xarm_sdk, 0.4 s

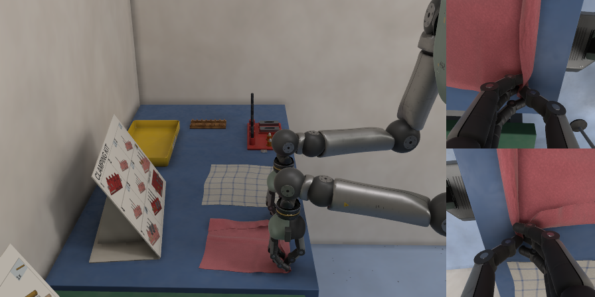R 510 -114 867, 2 2 -100, 100 0 2, 0, tips 0 -5 142, 23 -3 144, 0 10 149, -23 2 144. L 509 112 869, 2 -2 -100, -100 2 -2, 0, tips 0 7 145, 23 1 145, 0 -9 149, -23 5 143. Base. Camera 589 1168 1699, 6 -90 -43, -100 -6 -2
right.set_servo_cartesian([510.2, -114.2, 866.8, 178.9, -1.0, 90.0])
right.set_gripper_position(0)
right.move_thumb(0.0, -5.2, 142.4)
right.move_index(23.0, -3.0, 143.8)
right.move_middle(0.0, 9.8, 149.0)
right.move_ring(-23.0, 2.3, 143.9)
left.set_servo_cartesian([509.2, 111.6, 868.9, -179.1, -1.2, -91.0])
left.set_gripper_position(0)
left.move_thumb(0.0, 6.6, 144.7)
left.move_index(23.0, 0.7, 144.8)
left.move_middle(0.0, -9.1, 149.5)
left.move_ring(-23.0, 5.3, 143.2)
base.move(0.0, 0.0, 0.0)

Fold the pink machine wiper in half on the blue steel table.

right.set_servo_cartesian([512.2, -115.1, 867.0, 178.9, -0.9, 90.0])
right.move_thumb(0.0, 1.5, 139.5)
right.move_index(23.0, -2.6, 144.1)
right.move_middle(0.0, -3.4, 143.5)
right.move_ring(-23.0, 3.1, 144.0)
left.set_servo_cartesian([509.8, 111.9, 868.6, -179.1, -1.2, -91.0])
left.move_thumb(0.0, -5.7, 139.0)
left.move_index(23.0, 3.3, 143.4)
left.move_middle(0.0, 5.3, 143.3)
left.move_ring(-23.0, 4.9, 143.6)
base.move(0.0, -0.1, 0.0)
